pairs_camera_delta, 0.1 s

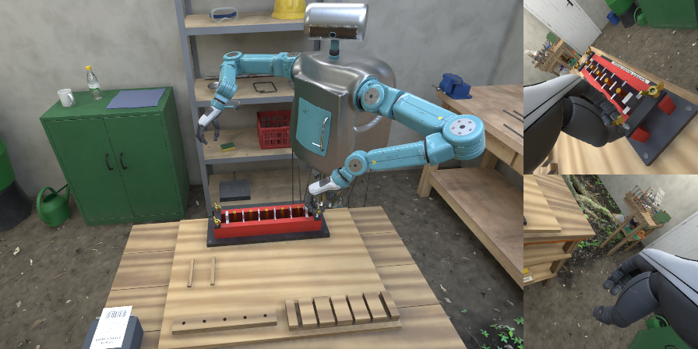R -218 -147 1409, 3 83 56, -86 31 -41, 30, tips 15 24 124, 21 69 125, 4 70 125. L 193 115 1135, 3 83 56, 99 3 -10, 9, tips 15 -34 124, 22 -56 126, 4 -59 126. Base. Camera 1716, -3 -83 -56

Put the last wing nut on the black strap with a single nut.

R: position x=+0 y=+0 z=+0 thumb thumb_x=+0 thumb_y=+0 thumb_z=+0 index index_x=+0 index_y=+0 index_z=+0 middle middle_x=+0 middle_y=+0 middle_z=+0 | L: position x=-2 y=-2 z=+5 rotation rx=+0.2 ry=-0.7 rz=-0.4 grip=-9 thumb thumb_x=+0 thumb_y=-7 thumb_z=-1 index index_x=-1 index_y=+4 index_z=-1 middle middle_x=+0 middle_y=+3 middle_z=-1 | base forward=+0 left=+0 turn_left=+0.0
